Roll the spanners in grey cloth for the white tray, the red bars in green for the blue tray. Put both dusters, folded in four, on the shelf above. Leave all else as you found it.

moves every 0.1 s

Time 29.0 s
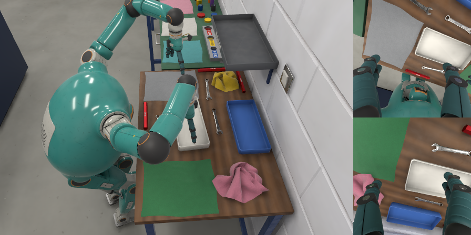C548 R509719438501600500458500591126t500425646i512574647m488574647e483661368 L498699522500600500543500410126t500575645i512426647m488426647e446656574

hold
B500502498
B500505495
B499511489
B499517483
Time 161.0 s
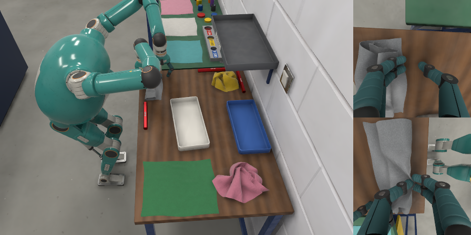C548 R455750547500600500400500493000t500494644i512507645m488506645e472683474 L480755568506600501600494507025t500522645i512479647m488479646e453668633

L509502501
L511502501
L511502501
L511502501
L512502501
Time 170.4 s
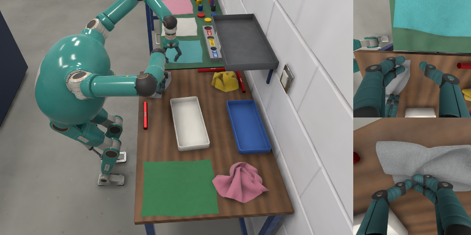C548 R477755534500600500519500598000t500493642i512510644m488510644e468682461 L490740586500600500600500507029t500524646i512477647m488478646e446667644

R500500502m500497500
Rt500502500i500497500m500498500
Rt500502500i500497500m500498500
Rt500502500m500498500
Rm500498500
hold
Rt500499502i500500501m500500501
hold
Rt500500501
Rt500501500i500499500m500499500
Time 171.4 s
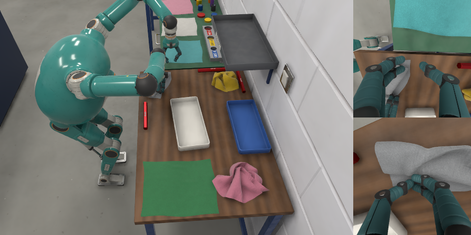C548 R477755534500600500519500598000t500495643i512506645m488506645e468682461 L490740586500600500600500507029t500524646i512477647m488478646e446667644

Rt500502500i500498500m500498500
hold
hold
Rt500502499i500498499m500498499
hold
hold
Ri500498500m500498500
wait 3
R502498500i500498499
R502494500
R502492500
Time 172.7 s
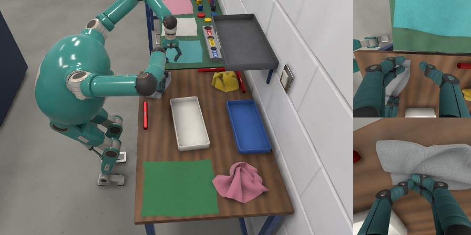C548 R477754534500600500519500598000t500496643i512505645m488505645e468682461 L490740586500600500600500507029t500524646i512477647m488478646e446667644

R503491500t500502499
R503491500
R503492499
R502492499
R502492500
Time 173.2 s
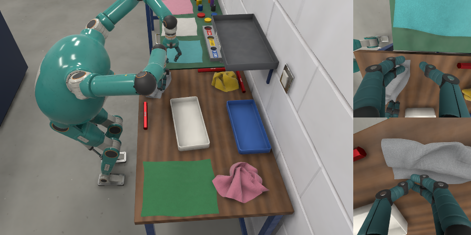C548 R478749534500600500519500598000t500496643i512505645m488505645e467680461 L490740586500600500600500507029t500524646i512477647m488478646e446667644

R503492500t500500501i500500501m500501500
R503493499t500499501
R501496499
Rt500501500m500499500
Rt500501500i500499499
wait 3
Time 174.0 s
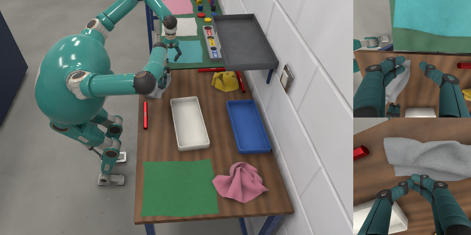C548 R479747534500600500519500598000t500496644i512506646m488506646e467679460 L490740586500600500600500507029t500524646i512477647m488478646e446667644

R499500499501493500500 L500501496500501501500t500499500i500501500m500501500
R499500499501485501500 L500503493i500501500m500500501
R499501498502482502500 L499503491500502502500t500496499i500503499m500503499
R499501499502482502500 L499503491500502502500t500497500i500503500m500503500
R498501499502482501500 L500503492500502502500t500495499i500504499m500504499
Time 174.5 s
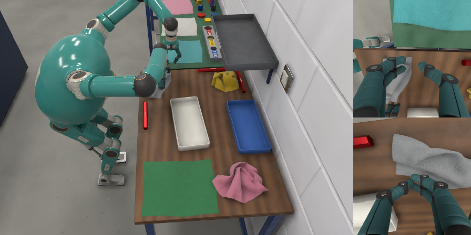C548 R479747533498600502499498600000t500496644i512506646m488506646e467681458 L490741583498600500600502504026t500522645i512479646m488479646e448668641

R498501499501482501500 L500503492500502502500t500498500i500502500m500502500
R499501498501482501500 L499503491500502502500t500497499i500502499m500502499
R499500498502482501500e499501497 L499503491500502501500t500493498i500505499m500506499
R499500498502482501500 L500503492500502501500t500499500i500501500m500501500
R499500499502482501500 L500503492500502502500t500495498i500504499m500504499
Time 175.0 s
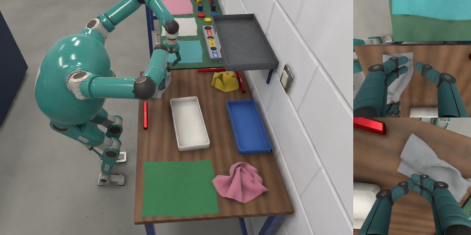C548 R478747532495600504462494592000t500496644i512506646m488506646e467683457 L490743578495600501600505500014t500515644i512484645m488484646e451669637

R499501499501483501500 L499504492500502502500t500502501i500499501m500499501
R499501498501483501500 L500503491500502502500t500496499i500503499m500504499
R498500499502482501500 L500503491500502502500t500501502i500500501m500501501
R499500499502482502500 L500503492500502502500t500499500i500501500m500502500
R499501499501482502500 L499503492500502501500t500493497i500506498m500506498
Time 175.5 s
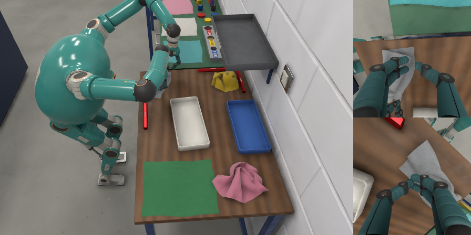C548 R477748532491600505434491574000t500496644i512506646m488506646e467686456 L489745573491600501599509497012t500514645i512485646m488486646e454671633

R499501499501482501500e500500500 L499503492500502501500t500501501i500500501m500499501
R499501499502482501500 L499504491500502502500t500497500i500502500m500502500
R499500499502482501500 L500503491500502502500t500502503i500499502m500500502
R499500499502482501500 L500502492500502502500t500499500i500501500m500501500
R499501499502483501500 L499503492500502502500t500493497i500506498m500506498
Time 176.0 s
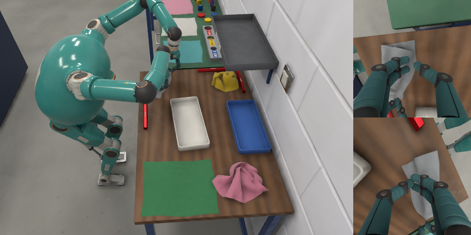C548 R476748531488599504415488551000t500496644i512506646m488506646e467687456 L489746569488599501599512493007t500512645i512487646m488488646e456672629

R499501499501483501500 L500504492500502502500t500499500i500500501m500501500
R499501499501482501500 L500504492t500496499i500503499m500504499
R499502499501484501500 L499504493500502501500t500502502i500500501m500500501
R498503499501487501500 L499505494t500498502i500504501m500503501
R497506499501492501500 L498508496500501501500i500503501m500503501
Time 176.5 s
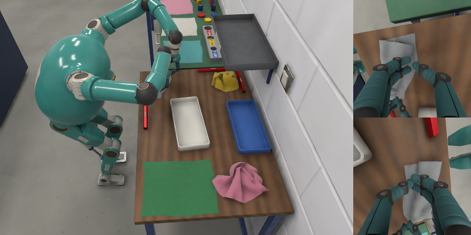C548 R476749530485599503403485520000t500496644i512506646m488506646e468690456 L489749565485599502598515489001t500509645i512490646m488492646e459674625

R496509499e500501498 L498510498t500496500i500504500m500504500e502502497
R497510499 L498510500t500498499i500502499m500502499e501501499
R498509499 L497509500t500490495i500508497m500507497
R498508500 L498508500t500484491i500513494m500512494
R498506500 L499506500t500481489i500515493m500515493
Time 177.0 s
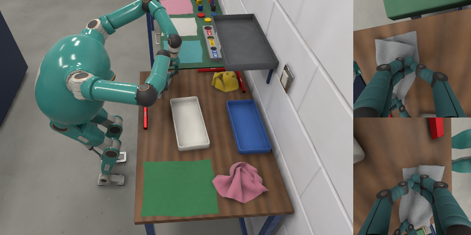C548 R474754530485599503403484517000t500496644i512506646m488506646e468692455 L487754564484599502598516489000t500503644i512496645m488496645e459676624

R498505500 L498506500
R498505500t500504499i500496499m500496499 L498505500
R499504500t500511494i500491496m500491496 L499503500t500485491
Rt500518489i500485493m500486493
hold
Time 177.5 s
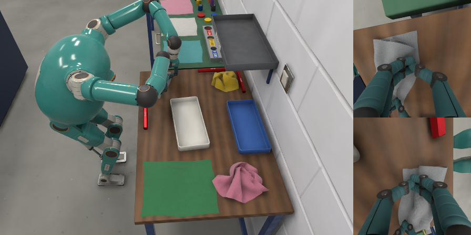C548 R474755530485599503403484517000t500497644i512504645m488503645e468693455 L487756564484599502598516489000t500502643i512497645m488498645e460676625

Rt500516491
hold
hold
R499500500m500488494 L499500500
R498500500t500509494i500493496m500493496 L498500500t500491494i500507496m500508496
Rt500498500i500501500m500502500 Lt500502500i500498500m500499500
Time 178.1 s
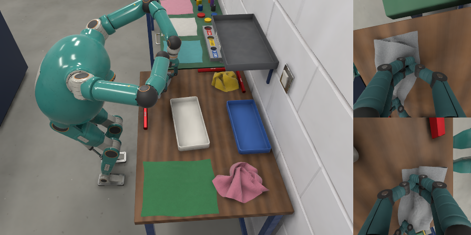C548 R473755530485599503403484517000t500499643i512503645m488503645e468693455 L486756564484599502598516489000t500502643i512497645m488497645e460676625

R499500500500500499500t500491502i500506501m500507501 L499500500t500508502i500493501m500493501
R499500500t500488502i500510501m500511502 L499500500500500499500t500512502i500489502m500489501
R498500501i500507501 L498500500t500508502i500491502m500493501
R497500501500500499500t500486502i500508501m500513502 L497500501500500499500t500512502i500488502m500492501
R497501500t500487503m500511502 L497501501t500511502i500491501
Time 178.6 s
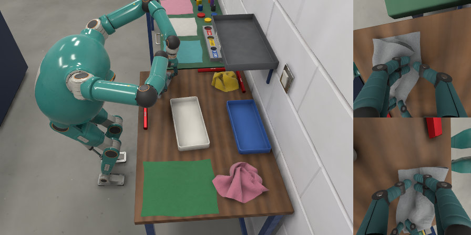C548 R472755530486599503403486517006t500489644i512512646m488512646e468692455 L485755564486599502598514489007t500511644i512487647m488488646e459676625

R498501500499500499500t500485502i500507500m500514501 L497501501500500499500t500514501i500489500m500493500
R498502500t500485502i500505500m500513501 L498501501t500512502m500496500
R497502500t500484502i500506500m500513501 L498502501500500499500t500514501i500491500m500494500
R497502500500500499500t500484501i500506500m500512501 L498502501t500514501i500491500m500494500
R498503500t500485501m500512501 L498502501500500499500t500514501i500492500
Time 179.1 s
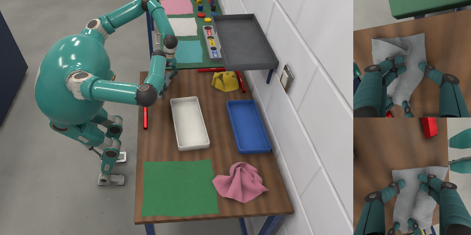C548 R471754531487599502402487517027t500477645i512519647m488523646e468691455 L484755564487599502599513489026t500522644i512476647m488481647e458675627

R498503500t500485501i500506500m500513501 L498502500t500515501i500494499m500494500
R497503500499500500500i500504500 L498502500i500498500
R497503499t500489501i500499500 L498502501500500500500t500513501i500496500m500494500
R497504499499500499500t500502501i500504500m500501501 L498502501500500499500m500496500
R497503499t500500501i500499500 L498502501t500510501m500502500
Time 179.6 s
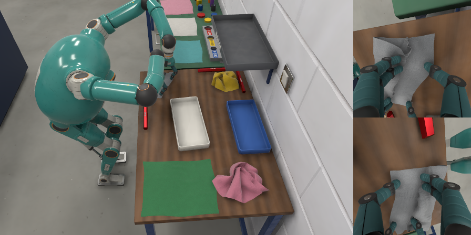C548 R469754531489599502402489518043t500466645i512524646m488528646e468691456 L482755564489599501599511489045t500534644i512470646m488473647e458674628

R496503500i500501500m500502501 L498502501t500504501i500499500m500502500
R496503500t500498500i500504500m500506501 L498502501500500500500t500499501i500498501m500494500
R496503500500500499500t500498500i500508500m500508501 L498502501i500497501
R496503500 L497502501500499499500t500501501i500494501m500491500
R496503500t500495500i500507500m500512501 L496502501i500494500
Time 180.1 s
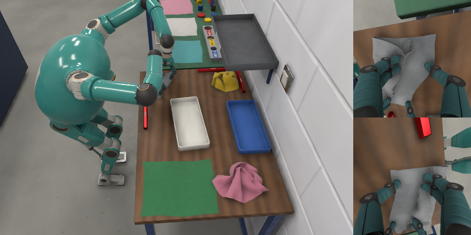C548 R468754531491600502402491518044t500467645i512531647m488527645e468691455 L481755564491600501599509489050t500535645i512467647m488467647e457673629

R496503500499499500500t500494501m500514502 L496502501500500500500t500503501i500494500
Rt500493501m500515502 Lt500503501i500494500
Rt500493501i500502500m500515502
Rm500516501 Lt500503500
Rt500494500m500516501 Lt500504500
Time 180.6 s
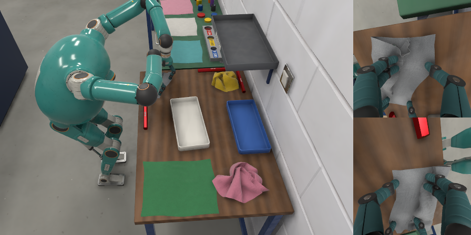C548 R467754531491600502402491518053t500463646i512535647m488532646e468691456 L480755565492600501599508489055t500536646i512463646m488465646e457673629

Rm500516501
hold
Rt500498500 Lt500504500
Rt500499500m500506501
Rm500504501 Lt500504500i500498500
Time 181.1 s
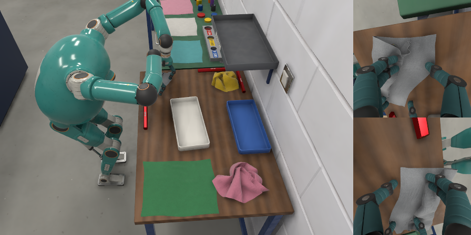C548 R467754531491600502402491518061t500461645i512536647m488543647e468691456 L480755564491600501599509489056t500536645i512463646m488465646e457673629

Rt500500501m500502501 Lt500504501i500499501
Rm500500501
R499502499t500501500m500499500 L501501501
R499499499t500501500m500498500 L502498501
R499495499t500502500m500497500 L502495501t500504500
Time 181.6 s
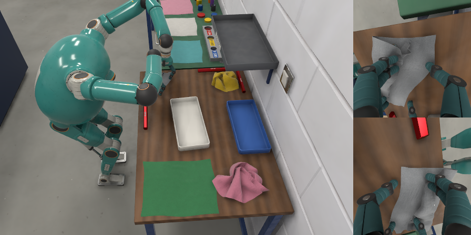C548 R467754531491600502402491517060t500461646i512536647m488541647e468691456 L480754565491600501599509489057t500538646i512463647m488465646e457673629

R500492500m500497500 L502493501t500502500i500500499
R500491500t500502500i500499500m500496500 L501492500
R500493499500500499500m500495499 L502493500500500499500t500493499i500505499m500505500
R500494498500499499500t500505499i500496500m500497499 L503495500500501499500t500495500i500505500m500503500
R499496497500498498500t500501500i500499500 L503496501500501498500t500495500
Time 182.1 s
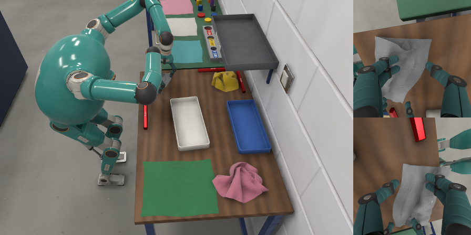C548 R467750531492600502402492517055t500463646i512535647m488537647e468688455 L481751565492600501599508489055t500537645i512465646m488466647e456671629

R499497496499497497500t500505500i500495500m500495500 L502497501500501498500t500497500m500503500
R499497496499497497500t500504500 L502498501500501497500t500499500m500501500
R499498496500497498500t500505500i500495500m500495500 L503498501499501497500t500495500i500505500m500505500
R499498496500497498500t500505500i500495500m500495500 L503498501499501497500t500495500m500505500
R499498496500496498500t500505500i500495500m500495500 L503498500500501498500t500495500i500505500m500505500
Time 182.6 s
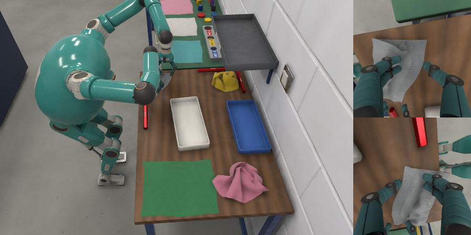C548 R466749529497600501401497511042t500470645i512529647m488531647e467687454 L483749565497600500599503487043t500531646i512471647m488471647e455670631

R499498495500496497500t500505500i500495500m500495500 L503498501500501498500t500495500i500505500m500505500
R499498496t500503500m500495500 L503498501500501498500t500497499i500502499m500502499
R499499498499499499500t500505499i500496499m500496499 Lt500499500i500501500m500501500
Rt500501500i500499500m500499500e500497501 Lt500495499i500503500m500503500
Rm500499500 Lt500489497i500508498m500508498
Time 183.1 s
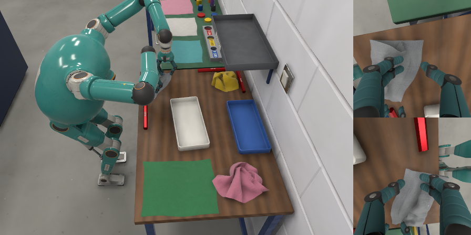C548 R466748527500600500400500507030t500477645i512523646m488524646e466686453 L484749566500600500599500486034t500526645i512474646m488475646e454669631

Lt500500501i500500501m500500501
R500501500500502500500t500499500 L500501500500498500500t500502501i500499501m500499501
R500501501500508500500 L501501501500492500500
R501501502500515500500 L501501502500487500500
R501502502500517500500 L501501502500484500500m500499500
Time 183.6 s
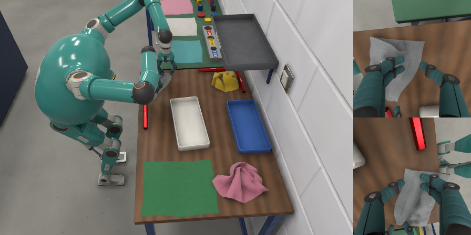C548 R466748527500600500401500515031t500475645i512524647m488524646e466686453 L484749566500600500600501494031t500524645i512476647m488477647e454669631

R500502501500517500500 L501501502500484500500e498496499
R500502501500518500500e500498500 L501502501500484500500
R501501501501518500500 L501502501500484500500
R501501502501517500500 L501501502500484500500
R500503502500517500500 L501502502500484500500
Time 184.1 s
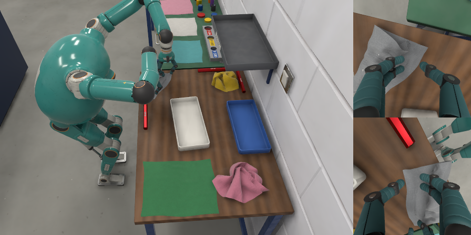C548 R466749528500600501413499549031t500475645i512524647m488524646e466685453 L485750567499600500596501526031t500525645i512476647m488476647e454667630

R500502502500517500500 L501501501499484500500
R501502502500517500500e500497502 L501502501499484500500
R501502501500517500500 L501502502500484500500
R500501501500517500500 L501501502500484500500
R500501502500517500500 L501501502500484500500
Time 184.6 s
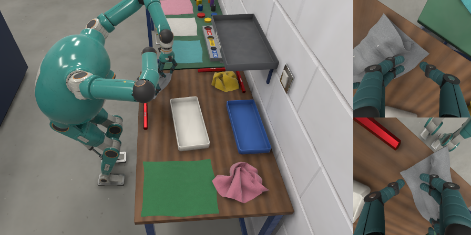C548 R467750529500600501433499575031t500475645i512524647m488524646e466685454 L485750568500600499584501554031t500525645i512476647m488476647e453667631

R501502502500517501500t500501500i500499500 L501502502500484501500i500501500m500501500
R501502502500517501500t500504499i500497499m500497499 L501502501500484501500e499496497
R500502501500517500500t500501500i500499500m500499500 L501502501500484500500
R500502501500517500500e499495499 L501501501500484500500
R500502501501516500500 L500502502500486500500
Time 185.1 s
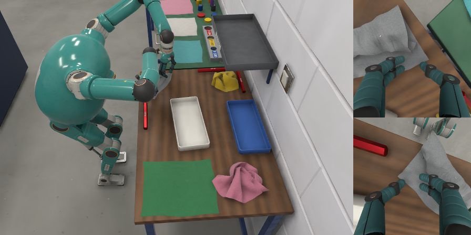C548 R467751530499600501458499591028t500477645i512522646m488523646e466684455 L486751569499600499566501575031t500525645i512477647m488477647e453666630

R501502502501512500500 L501503502500490500500
R501504501500507500500 L501503501500493500500
R500505500t500499500 L500505500
R500505500500501500500 L500506500
R500505500 L500505500
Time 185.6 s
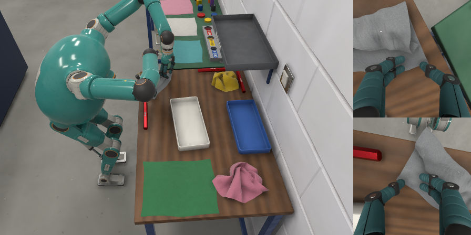C548 R467753530499600502473498596030t500476645i512523646m488523646e467684455 L486754569499600499555502584031t500525645i512477647m488477647e453666630

R500506500 L500505500
R500506500 L500506500
R500505500 L500505500
hold
Rt500500501
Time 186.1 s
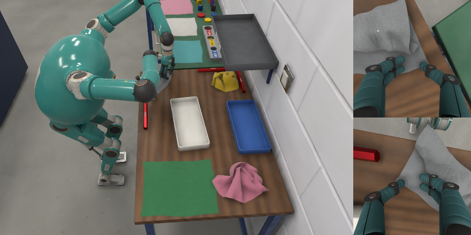C548 R467755530500600502473498596030t500476645i512523646m488523646e467685456 L486755569499600499555501584030t500524645i512477647m488477647e453667630

hold
Lt500500501
R500503501 Li500501499m500501499
Rt500504499i500496499m500497499 L499503499t500496499i500504499m500504499
R499503502t500509497i500493498m500494498 L499503498t500491497i500508498m500508498
R499503503t500511497i500492498m500492498 L499503498t500489497i500509498m500509498
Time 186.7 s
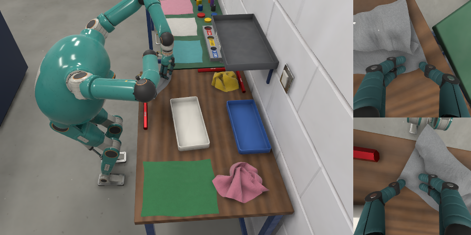C548 R467755531500600501473499596024t500479644i512520646m488521645e467685456 L486756569499600499555501584024t500521644i512480646m488480646e454667629

Ri500493499m500493499 L498502498
R500502502t500505499i500495499m500495499 L498501498t500494499i500506499m500506499
R499501502t500504499i500496499m500496499 L499501498t500496499i500505499m500505499
R499501502t500504500i500496500m500496500 L499501498t500496499
R500501502t500503500 L499500498t500497500i500503500m500503500
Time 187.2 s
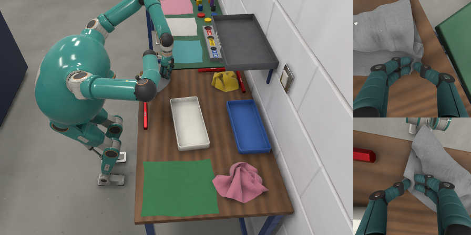C548 R466756532499600502473498596006t500489642i512512644m488513644e468686457 L485756568499600499555502584005t500511642i512489644m488489644e454667629

R500500502t500503500i500497500m500497500 L499500498t500497500i500503500m500503500
R500501502t500503500i500496500m500497500 L499500498t500497500i500503500m500503500
R499501502m500497500 L499500498i500503500m500503500
R499500502t500503500i500497500m500497500 L499500498t500497500i500503500m500503500
Ri500497500m500497500 Li500503500m500503500
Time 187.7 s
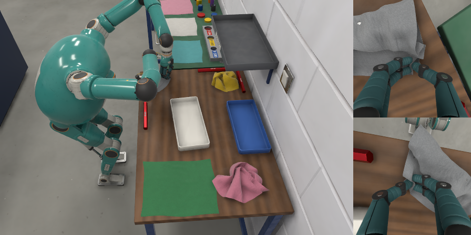C548 R466756533499600502473498596000t500493642i512508644m488509644e468686458 L484756567499600499555502584000t500508642i512492644m488493644e454667628

Rt500503499i500497499m500497499 Lt500497499i500503499m500503499
Rm500497500 Lt500497499i500503499m500503499
Rt500502500i500498500m500499500 Lt500499500i500502500m500501500
Rt500501500i500499500 Li500501500
hold
Rt500501500m500499500 Lt500499500
Ri500499500
hold
hold
Rm500499500
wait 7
R503499500499497500500 L502498501500499500500
R506496500499495500500 L504495501501497500500
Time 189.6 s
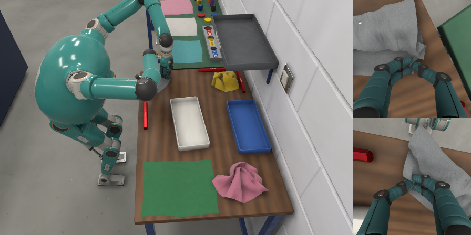C548 R466755533499600501471499596000t500494643i512507645m488507645e468686459 L485756567499600499555502584000t500507643i512493645m488493645e454667628

R507495500499494499500i500498500 L505494501501497499500
R508494499499494499500 L505494501501497499500i500502500
R511495499499494500500 L506495502501497499500
R514497499500493500500 L507497502500497500500
R517498500500492500500 L507498502500498500500m500502500
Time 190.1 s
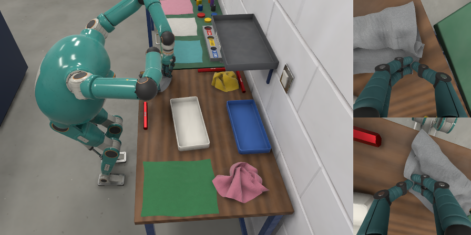C548 R472753533500600500460500592000t500494643i512507646m488507645e468686459 L488753568500600500550500587000t500508643i512493646m488493645e454666628

R520499500500492500500 L508498502500498500500
R520499499500492500500 L508499502500498500500t500498500
R520499499500492499500e500499500 L508500502500498500500i500502499
R521499500500492499500 L508500502500498500500
R521499500500491500500 L508499503500498500500t500497499i500503499m500503499
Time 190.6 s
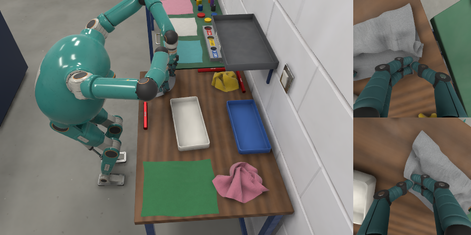C548 R483752532500600500446500584000t500494643i512507646m488507645e469686459 L492752569500600500546500589000t500507644i512493646m488494645e454666627

R520500500500491500500 L509500503500498500500
R520499500500492499500 L509499502500498500500
R521499499500492499500 L508499502500498500500
R521499499500492500500 L508499502500498500500
R520499500500492500500 L507499502500498500500
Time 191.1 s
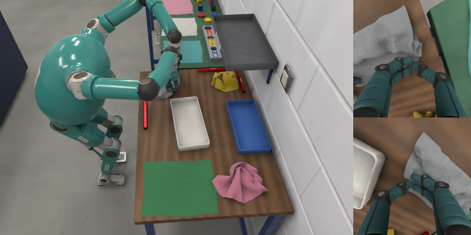C548 R494752532500600500434500575000t500494643i512507646m488507645e470688461 L496752570500600500543500590000t500507644i512493646m488494645e455668627

R520499500500492500500 L506498502500498499500
R517496499500492500500 L506496502500498499500
R513492499500493499500 L505493502500498500500
R507489500500496499500e499492502 L501490502
R500488499 L498488501
